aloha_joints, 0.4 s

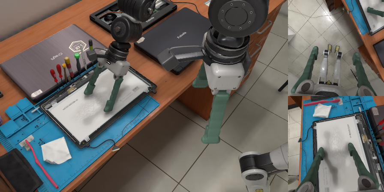R joints -56 140 55 90 -20 -2 95, 708 -229 32, 41 41 -82, 71 -71 0, 87. L joints 158 3 -101 111 -68 30 -160, 433 1 296, 0 0 -100, 0 -100 0, 124. Torso joints 375. Camera 565 318 747, -1 -61 -79, -100 2 0
[2.761, 0.058, -1.763, 1.931, -1.192, 0.528, -2.798, 1.00, -0.978, 2.446, 0.953, 1.571, -0.356, -0.034, 1.655, 0.70, 0.375]

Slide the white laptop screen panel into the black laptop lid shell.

[2.761, 0.057, -1.763, 1.929, -1.193, 0.529, -2.799, 1.00, -0.977, 2.430, 0.946, 1.580, -0.354, -0.033, 1.647, 0.70, 0.375]
